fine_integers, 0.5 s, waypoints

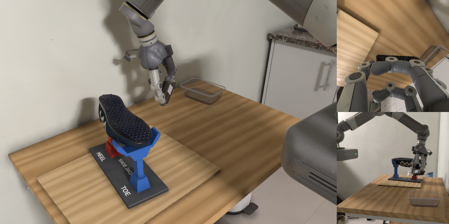R 671 56 153, -8 -31 -95, 60 -78 20, 112, tips 0 -59 183, 30 -25 119, 0 76 181, -30 -25 119. Base. Camera -90 613 588, 70 -52 -49, -60 -80 -1
67144,5573,15335,27178,8841,-2470,11212,0,-5928,18316,3034,-2525,11944,0,7614,18064,-3034,-2546,11919,0,0,0

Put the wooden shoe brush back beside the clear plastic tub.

58183,-5187,14528,21630,13661,-5790,9719,0,-4190,18348,3034,-2517,11937,0,5176,18378,-3034,-2517,11952,2,0,-4
